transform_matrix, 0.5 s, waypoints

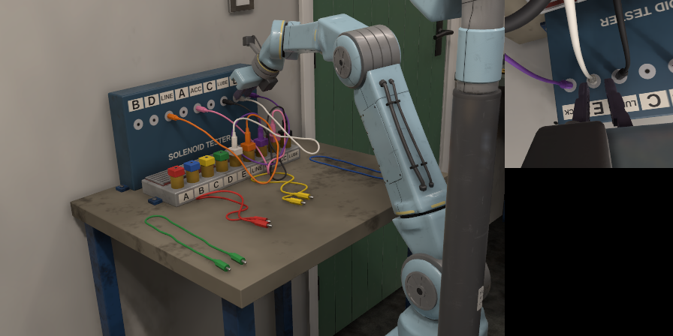R 700 -159 167, 71 1 -71, -1 100 1, 22. Camera -374 836 504, 69 -64 -34, -70 -72 -5
matrix: -0.706 -0.011 0.708 0.700 -0.002 1.000 0.014 -0.159 -0.708 0.009 -0.706 0.167; gripper: 0.022

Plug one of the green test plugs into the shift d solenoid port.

matrix: -0.727 -0.486 0.485 0.621 -0.521 0.851 0.072 -0.083 -0.448 -0.200 -0.871 0.195
